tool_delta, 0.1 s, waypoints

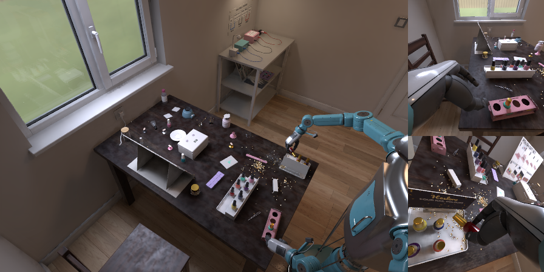R 570 1194 1067, 18 98 -2, -94 16 -29, 12, tips 15 27 124, 15 62 126, 7 44 63. L 326 1121 460, 18 77 62, 96 0 -28, 21, tips 15 -22 124, 15 -72 125, 6 -43 74. Base. Camera 2058, 0 71 71, 100 0 0

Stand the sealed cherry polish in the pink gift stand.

R515502449498509501488t502521494i503480493m500500500 L500500500501500499501t500500500i500500500m500500500 B500500500
